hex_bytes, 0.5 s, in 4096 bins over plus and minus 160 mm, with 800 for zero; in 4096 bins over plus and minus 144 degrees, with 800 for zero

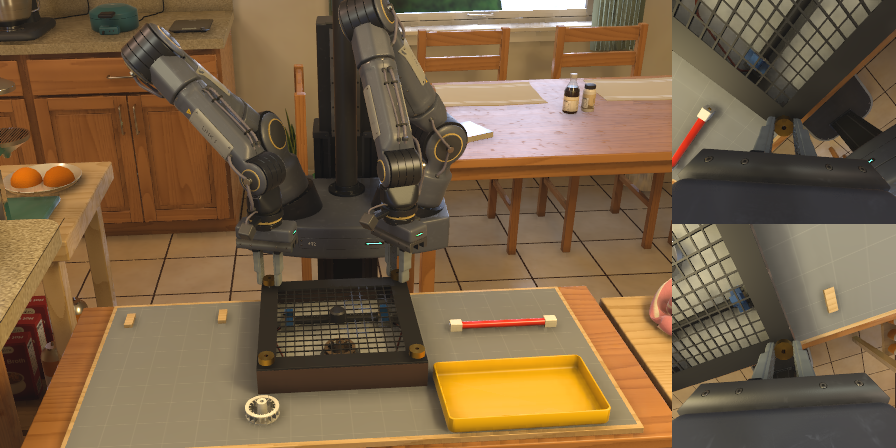R -146 759 1323, 0 100 0, -98 0 22, 25. L 109 759 1337, 0 100 0, -64 0 77, 25. Base. Camera 1592, -1 44 90, 100 2 0

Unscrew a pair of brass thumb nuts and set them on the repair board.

7FE8017FE7FF8014C0FFF8017FB7FC8008015FFFFF800800800
